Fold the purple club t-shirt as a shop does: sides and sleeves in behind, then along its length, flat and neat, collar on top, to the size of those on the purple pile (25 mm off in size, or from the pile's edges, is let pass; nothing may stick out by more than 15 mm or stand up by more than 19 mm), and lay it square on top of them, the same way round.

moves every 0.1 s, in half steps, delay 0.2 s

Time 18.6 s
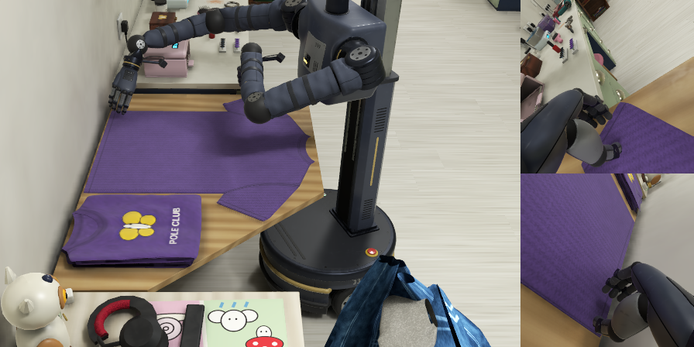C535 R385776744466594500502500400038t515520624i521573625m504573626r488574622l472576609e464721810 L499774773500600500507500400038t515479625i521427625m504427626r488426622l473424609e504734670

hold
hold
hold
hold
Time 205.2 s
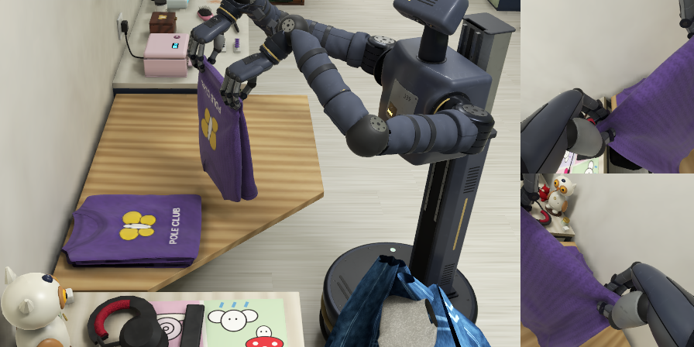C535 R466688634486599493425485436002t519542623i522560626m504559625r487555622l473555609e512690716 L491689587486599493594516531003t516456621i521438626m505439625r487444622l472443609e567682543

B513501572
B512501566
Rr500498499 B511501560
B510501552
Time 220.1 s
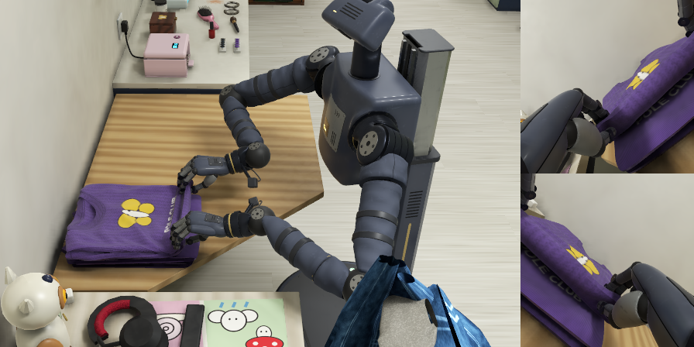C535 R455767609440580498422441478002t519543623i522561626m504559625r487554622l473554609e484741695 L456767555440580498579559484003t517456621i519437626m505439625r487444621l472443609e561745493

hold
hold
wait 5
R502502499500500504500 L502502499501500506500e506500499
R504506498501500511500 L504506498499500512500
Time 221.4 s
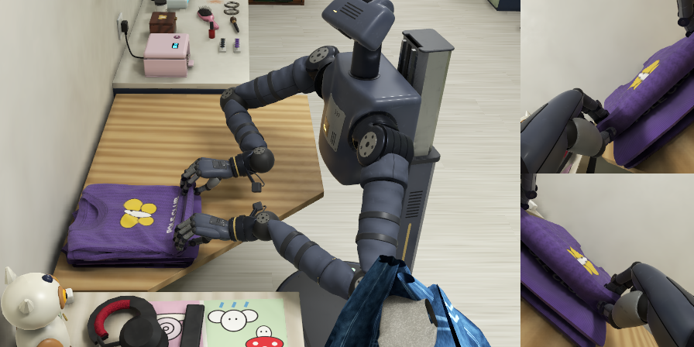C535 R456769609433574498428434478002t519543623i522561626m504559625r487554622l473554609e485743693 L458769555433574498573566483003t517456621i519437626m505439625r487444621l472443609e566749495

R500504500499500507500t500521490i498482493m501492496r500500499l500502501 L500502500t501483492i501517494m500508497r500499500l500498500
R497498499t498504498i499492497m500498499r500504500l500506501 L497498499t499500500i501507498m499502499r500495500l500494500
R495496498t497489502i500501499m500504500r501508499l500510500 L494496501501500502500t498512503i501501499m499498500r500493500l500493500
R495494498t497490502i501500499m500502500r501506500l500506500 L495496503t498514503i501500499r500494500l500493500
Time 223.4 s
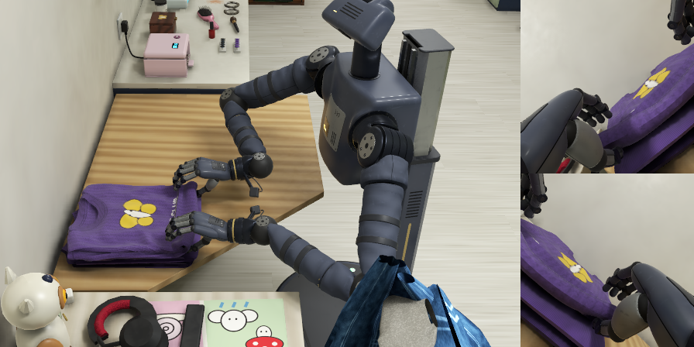C535 R453767609427569497433428479044t515518625i521576625m504576626r488576622l472579610e485742694 L455767555427568498567572483047t515486624i521424625m504423626r487423622l472422610e566751496

R508502516 L508502483
R509502520e500492515 L509500481
R510500522e501492517 L510500480t499500500
R509498520 L510500480
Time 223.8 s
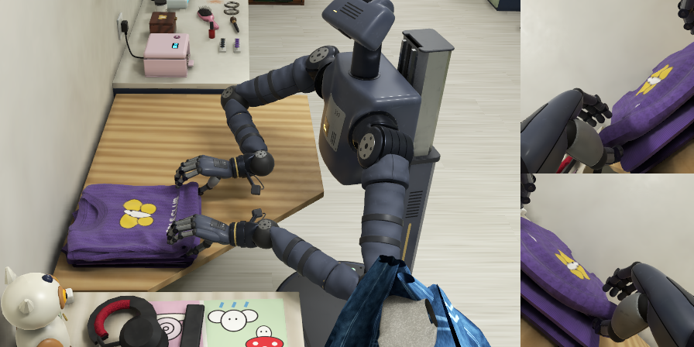C535 R454767612427569497433428479044t515518625i521576625m504576626r488576622l472579610e485741697 L456767552427568498567572483045t516484624i521424625m504423626r487423622l472422610e569749494

R509500520 L511500482t500499500
R509500520 L511498482
R510500517 L509498482t500499500
R509500515 L508498485
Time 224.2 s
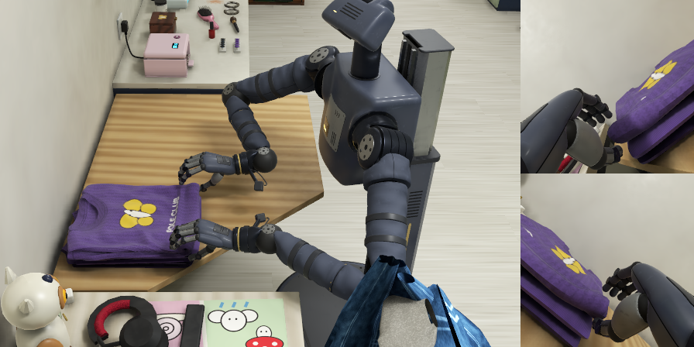C535 R456767616427568497434428479044t515518625i521576625m504576626r488576622l472579610e487740701 L458767548427568498567572483045t515484624i521424625m504423626r487423622l472422610e572746492

R509500514 L509500487
R505498511 L507500490
R503498505
R501500502 L502500499
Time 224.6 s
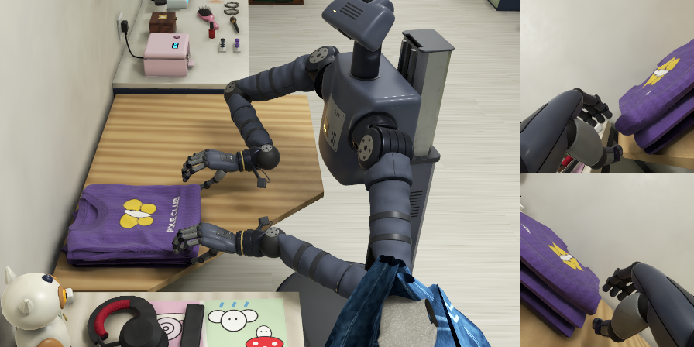C535 R458767620427568497434428479044t515518625i521576625m504576626r488576622l472579610e488740704 L460767544427568498567572483045t515483624i521424625m504423626r487423622l472422610e575744491

hold
hold
R500490500501500497500 L499490498498500496500
R501482502500500496500 L499482498499500494500
R499474503501500493500 L498474496500500491500
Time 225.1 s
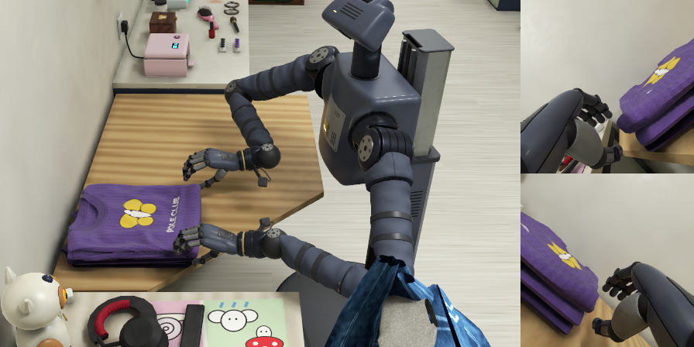C535 R459766620427569497433429479044t515518625i521576625m504576626r488576622l472579610e488740704 L461767544427568498568572483045t515483624i521424625m504423626r487423622l472422610e575743490

R497470504499500489500e489476505 L498470496500500491500
R497466504499500487500 L496466497501500488500
R497466504500500487500 L495466498500500487500
R495466503501500484500 L495464498500498485500
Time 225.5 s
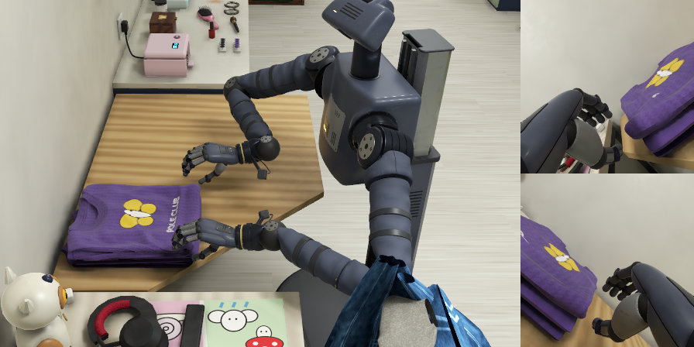C535 R458761621432573497429433479044t515518625i521577625m504576626r488576622l472579610e486736705 L460761543432573498572567483045t515483624i521424625m504423626r487423622l472422610e572737487

R491466500500502482500 L493464499500498482500
R488464499500502480500 L489466501501498479500
R486464498501502478500 L485466500502498477500e459466493
R479466497501502478500 L479466503502498477500
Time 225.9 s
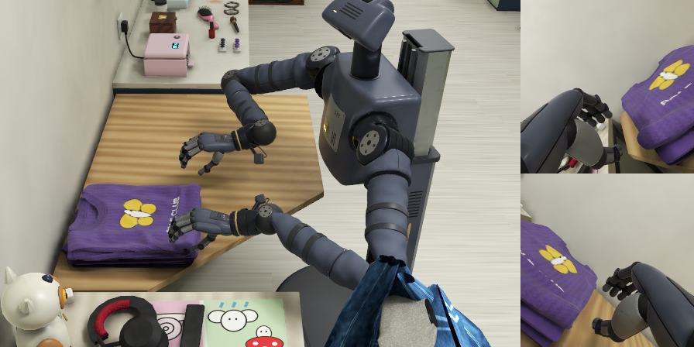C535 R457754621442581498421443479044t515518625i521577625m504576626r488576622l472579610e484731706 L459754543441581497580558484045t515483624i521424625m504423626r487423622l472422610e565730485

R474466497501502478500 L475466503502498477500
R471468496501502478500e486466498 L471468505502498477500
R466470494501502478500 L469470505502498477500
R464474493499502478500 L466474507502498477500
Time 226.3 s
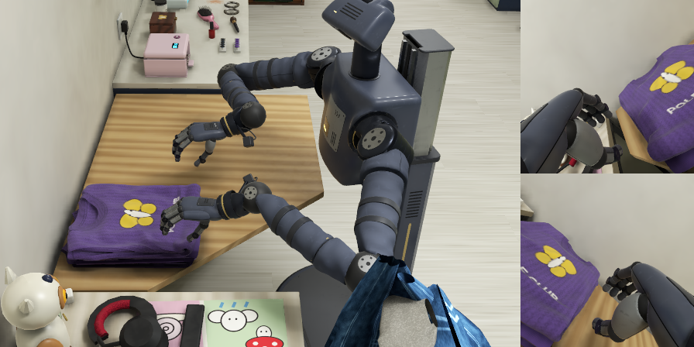C535 R453747621456590499412457480044t515518625i521577625m504576626r488576622l472579610e481725705 L455747543456590498589543486045t515483624i521424625m504423626r487423622l472422610e554725485

R464476493499502478500 L463476506501498479500
R464478493500502480500 L463478506500500482500
R465482492499500483500 L466482507501500484500
R468486493500500485500 L468486506501498484500
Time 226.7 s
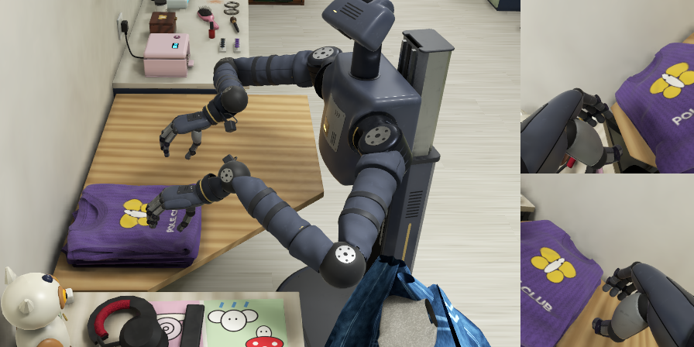C535 R446741619472596500406472482044t515518625i521577625m504576626r488576622l472579610e479720702 L448742545472596499595528488045t515483624i521424625m504423626r487423622l472422610e541721489

R469488495500502487500 L470488507500498487500
R473492495499502489500 L472490506501498488500
R480494494500500491500 L478494504500498491500
R488496497500500496500 L488496503
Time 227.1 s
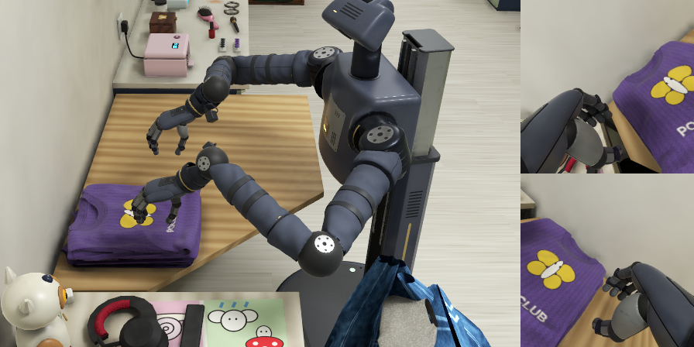C535 R439739617483599499403483482044t515518625i521577625m504576626r488576622l472579610e477718700 L442739546483599499598517489045t515483624i521424625m504423626r487423622l472422610e532719494

hold
L502500499500500500500
hold
L500500500
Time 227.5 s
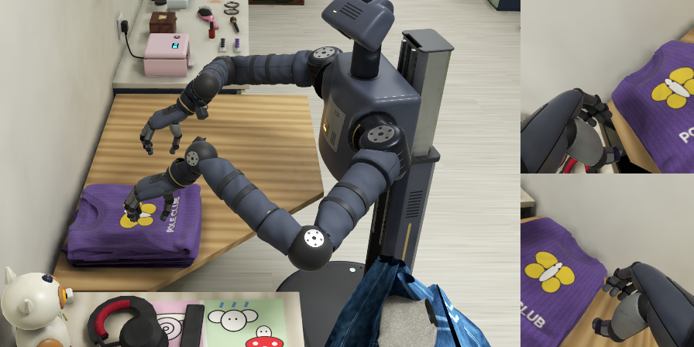C535 R437738617487599499402487482044t515518625i521577625m504576626r488576622l472579610e477718699 L439738547486599499598514490045t515483624i521424625m504423626r487423622l472422610e530719496

hold
R500500500
R499502498
hold
hold
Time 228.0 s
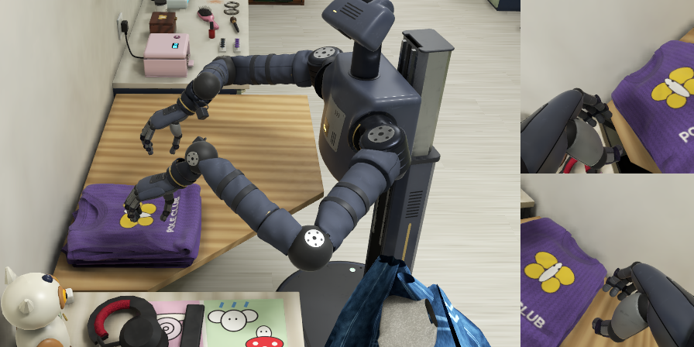C535 R437738617486599499403486483044t515518625i521577625m504576626r488576622l472579610e477718699 L439738547486599499599514490045t515483624i521424625m504423626r487423622l472422610e530719496

hold
R494502507500502500500t500492500i500507500m500507500r500508500l500508500 L495500494t500508500i500492500m500492500r501492500l501494500
R489506514i500508500m500508500l500507500 L490502487500498500500
R485508520499504498500l500505499 L483504483502498499500r500494500l501495500
R481510525499504498500e507496519 L479506479502496499500l500497500
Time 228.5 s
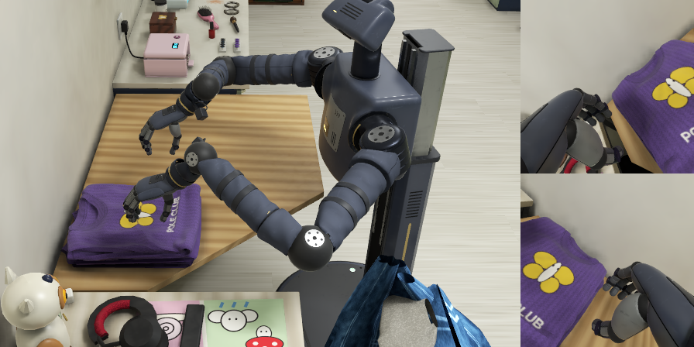C535 R436739618486599500402486483055t514512625i521582625m504582626r487583622l472585610e477718700 L438739545486599499599514490056t515489624i521417625m504417626r488417622l473416610e530719496

R476514529499506498500r500501500l500501500 L477506473501496497500
R473514532499506498500 L475506470499496498500
R472516535499506498500 L471506467499494498500
R469518539499506498500 L468506464501494497500e493490503
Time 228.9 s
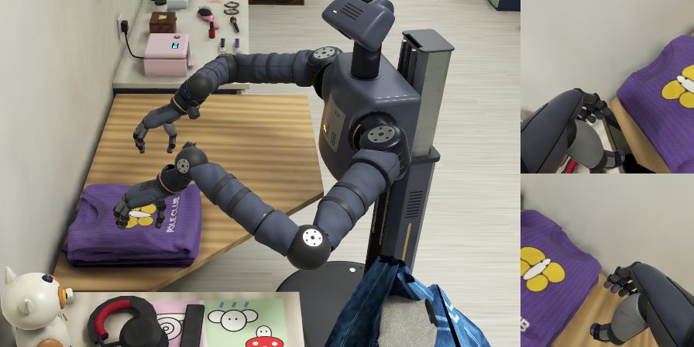C535 R431742624488599499402488487060t515510625i521584625m504584626r487585622l472587609e479718704 L433740540488599500599512493060t515491624i521416625m504415626r487415622l473413610e528719497

R468518539499508498500 L468506464502494499500
R468516539501508497500 L469508466502494499500
R470516536501506497500 L470508468499496498500
R472516535499506498500 L471506467499496498500
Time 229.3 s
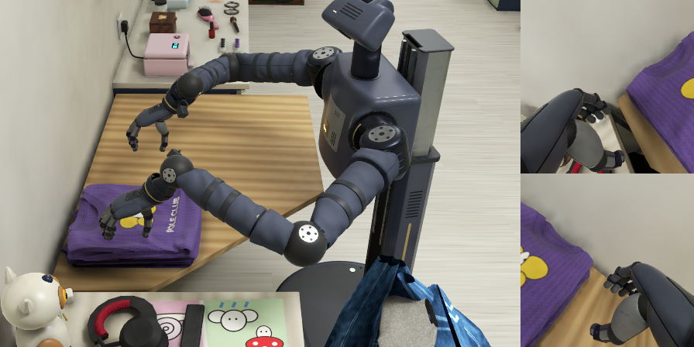C535 R424745632490599500401490493060t515510624i521584625m504584626r487585622l472587609e481719708 L426742532490599500599511497060t515491624i521416625m504415626r487415622l473413610e526717498

R477514531499506498500 L476504472500494500500
R479510525500506500500 L478504477500496500500
R483508521500504500500 L484504481500498500500
R487508515 L489504485500498500500
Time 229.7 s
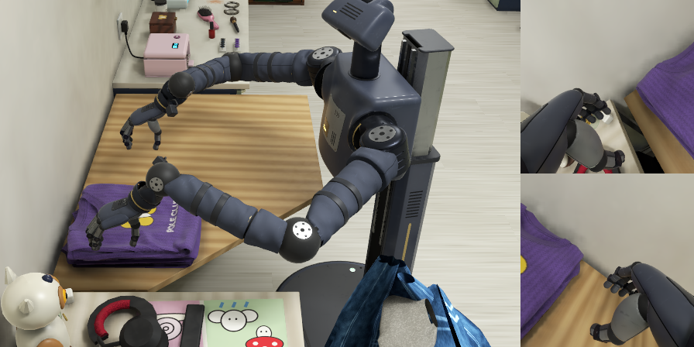C535 R419749639491600500400491497060t515510624i521584625m504584626r487585622l472587609e483720711 L421743526491600500600509500060t515491624i521416625m504415626r487415622l473413610e523717500

R494504507 L494502492500498500500
R499500503
L500498500
hold
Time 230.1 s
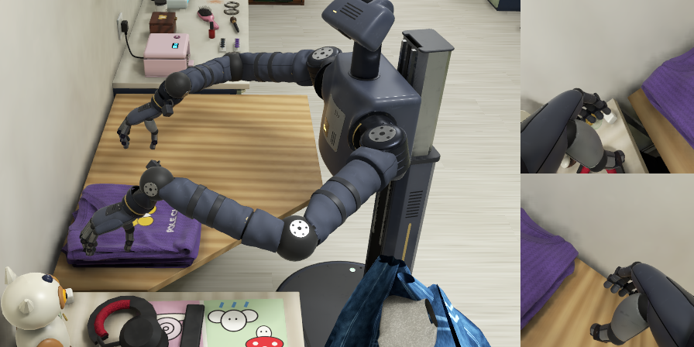C535 R417750641491600500400491498060t514510624i521584625m504584626r487585622l472587609e484720712 L419743524491600500600509502060t515491624i521416625m504415626r487415622l473413610e522717501

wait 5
Rt505502500i500504500m500501500
Rt531518499i501516498m500511501r500504500l500501500
Rt551542486i503539488m500534499r499515499l498506498
Rt548563468i505548477m500552488r497535493l494517493
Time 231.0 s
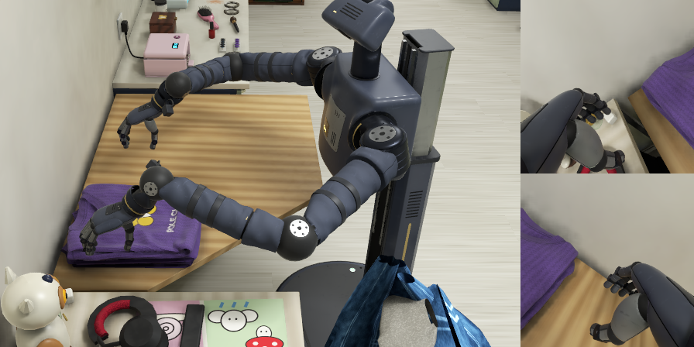C535 R417750641491600500400491498060t518511625i521587625m504585626r487585622l472587609e484720712 L419743524491600500600509502060t515491624i521416625m504415626r487415622l473413610e522717501

Rt517570456m501551478r496551479l490529482
Rt488556461m501533479r496541478l491527480
R502500499t484530479i501508492
Rt492510492i501506494m500505495r499507493
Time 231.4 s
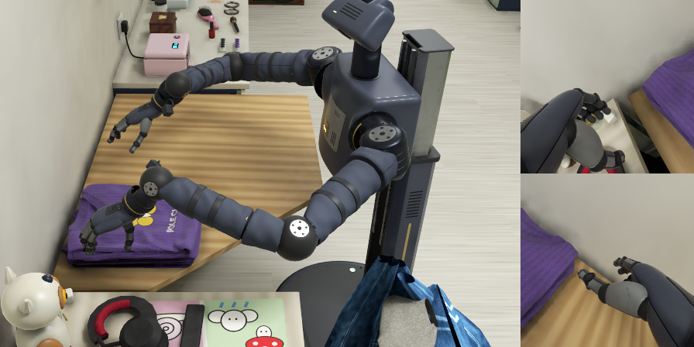C535 R417749641491600500400491498041t573584587i526637604m504644611r484632609l464611597e484720712 L419743524491600500600509502060t515491624i521416625m504415626r487415622l473413610e522717501

Rt495503500m500502498l499503496
R500502504500498500500
R500504509500494500500
R500508515500488500500m500501499
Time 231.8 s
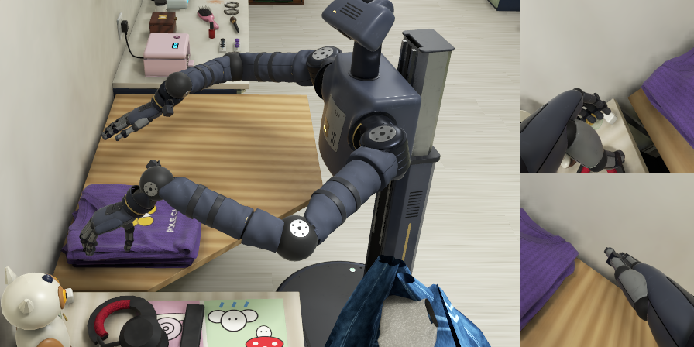C535 R417750641491600500400491497031t558603574i527644597m505654602r482645598l460622586e484720712 L419743524491600500600509502060t515491624i521416625m504415626r487415622l473413610e522717501

R502512519500484500500m500501498
R501514522498482501500
R501514522498480501500e521494532
R502516523500478500500m500501498
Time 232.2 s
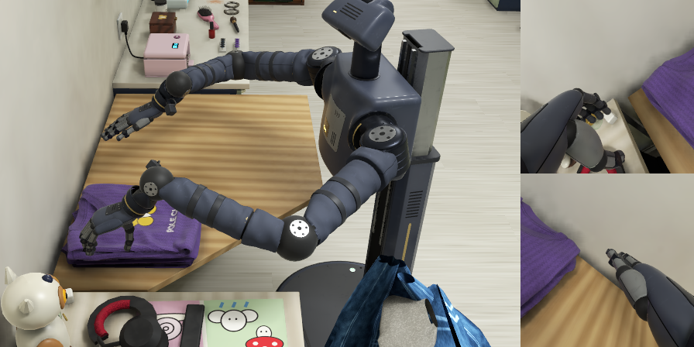C535 R417752644491600499401491488030t556604575i527644597m505654602r482645597l460623585e487721718 L419743524491600500600509502060t515491624i521416625m504415626r487415622l473413610e522717501

R500518524500476500500
R499522527498474501500
R501522526498472501500
R500524524500472500500
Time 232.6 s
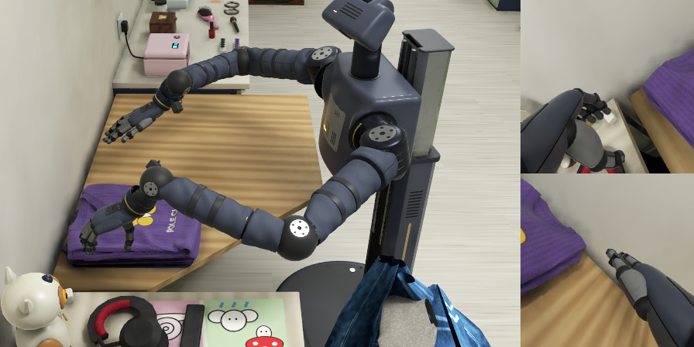C535 R417756649491600498405491471029t556604575i527644597m505651605r482645597l460623585e492720724 L419743524491600500600509502060t515491624i521416625m504415626r487415622l473413610e522717501

R499524522500470500500
R500526518498468501500
R500526515498468501500
R501526511500468500500
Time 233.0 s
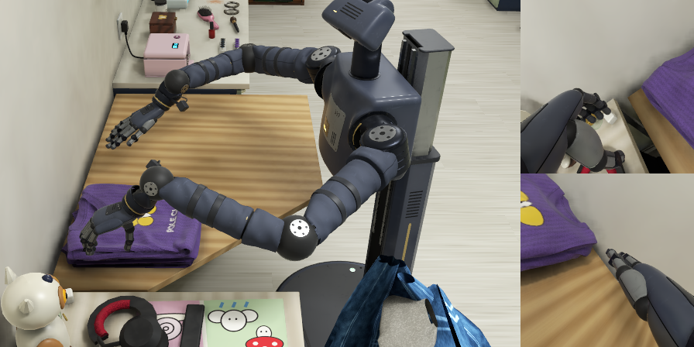C535 R417761654492600495414490450029t556604575i527644597m505651605r482645597l460623585e497720729 L419743524491600500600509502060t515491624i521416625m504415626r487415622l473413610e522717501

R499526507500468500500
R497528504498468501500
R496528502499468503500
R494526501499470503500
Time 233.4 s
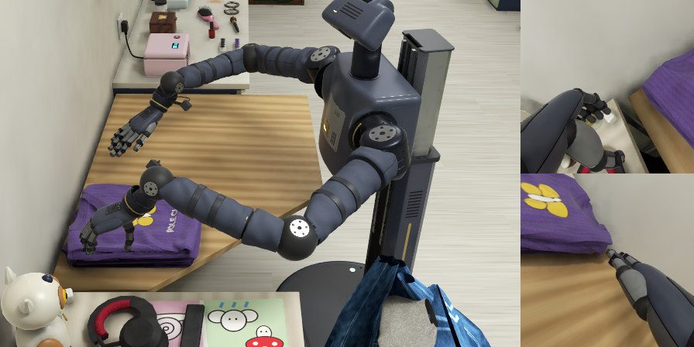C535 R417767656493599493428490431029t556604575i527644597m505651605r482645597l460623585e497721729 L419743524491600500600509502060t515491624i521416625m504415626r487415622l473413610e522717501

R491524500498470501500
R490526498498472501500
R488524499498474501500
R488522499498474501500
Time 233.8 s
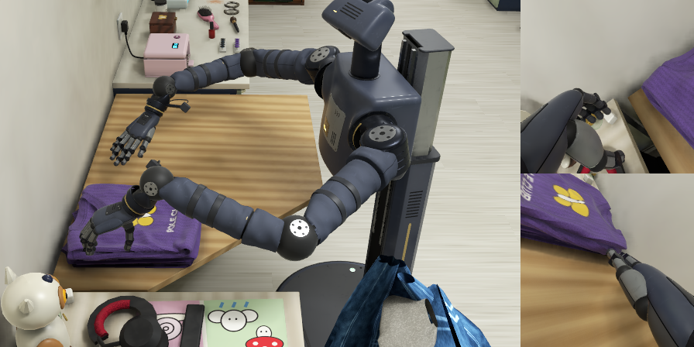C535 R416772656494599490446488417029t556604575i527644597m505651605r482645597l460623585e495725725 L419743524491600500600509502060t515491624i521416625m504415626r487415622l473413610e522717501

R488522497498476501500
R488520497498480501500
R490518498500482500500
R490514498501484502500
